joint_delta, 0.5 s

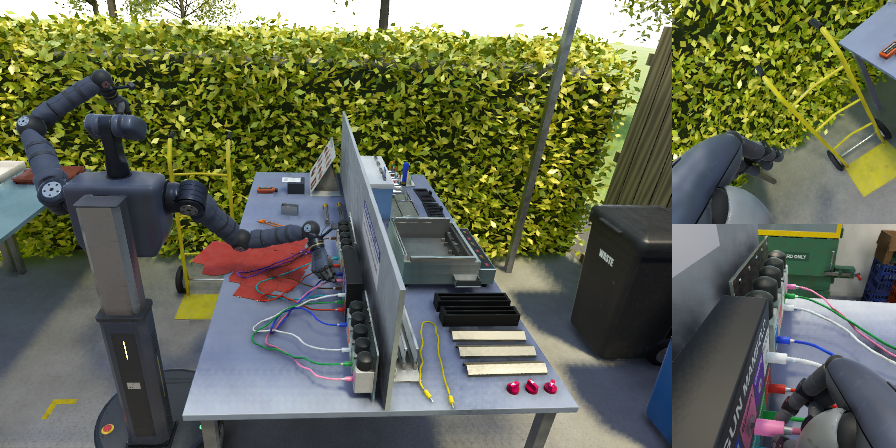R joints 31 22 93 94 110 76 -84, 26 -750 123, -12 -55 -82, -98 21 0, 0, tips 10 39 122, 16 61 125, 7 44 67, -10 40 59, -21 40 54. L joints 129 33 -82 85 91 -99 52, 529 145 589, 0 0 -100, -100 0 0, 96, tips 15 12 123, 21 -106 124, 4 -106 125, -13 -107 122, -28 -104 102. Torso joints 761. Base. Camera -1390 -627 1081, 89 -7 -45, -6 -100 4

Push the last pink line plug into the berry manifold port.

R510539485418458512576500t509529486i507467483m500501496r500501498l500501498 L500491498494499500501500 B500500500
